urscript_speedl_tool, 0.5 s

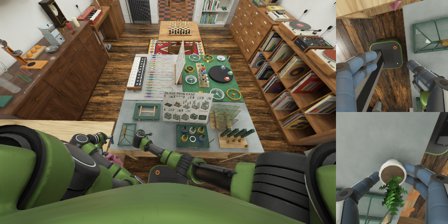R -202 931 274, 0 100 0, 25 0 -97, 40, tips 0 -29 145, 12 29 147, -12 28 146. L -397 771 176, 6 99 -14, 31 12 94, 55, tips 0 37 145, 12 -36 146, -12 -35 146. Base. Camera 986, 0 86 51, 100 0 0

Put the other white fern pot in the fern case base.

speedl(in_tool([0.173, -0.031, -0.128, 0.00, -0.01, 0.42]), a=5) # right
rq_move(203) # right
set_thumb([0.000, 0.000, 0.000]) # right
set_index([0.000, 0.000, 0.000]) # right
set_middle([0.000, 0.000, 0.000]) # right
speedl(in_tool([0.000, 0.000, 0.000, 0.00, 0.00, 0.00]), a=5) # left
rq_move(143) # left
set_thumb([0.000, 0.000, 0.000]) # left
set_index([0.000, 0.000, 0.000]) # left
set_middle([0.000, 0.000, 0.000]) # left
set_base([0.000, 0.000, 0.000])
